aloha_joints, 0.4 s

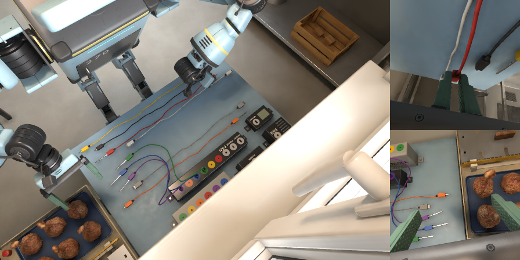R joints 141 81 -104 134 71 -70 52, 476 -335 194, 57 6 -82, 10 -99 0, 110. L joints 136 32 -133 131 82 -94 8, 351 288 42, 0 62 -78, -100 -2 -1, 12. Torso joints 372. Base. Camera 780 -191 991, -28 27 -92, 64 77 3
[2.366, 0.559, -2.319, 2.293, 1.435, -1.638, 0.145, 0.11, 2.452, 1.409, -1.807, 2.342, 1.235, -1.214, 0.900, 1.00, 0.372, 0.000, 0.000, 0.000]

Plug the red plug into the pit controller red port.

[2.541, 0.824, -2.113, 2.281, 1.600, -1.457, -0.051, 0.00, 2.443, 1.407, -1.814, 2.340, 1.225, -1.206, 0.903, 1.00, 0.375, 0.000, 0.000, 0.000]
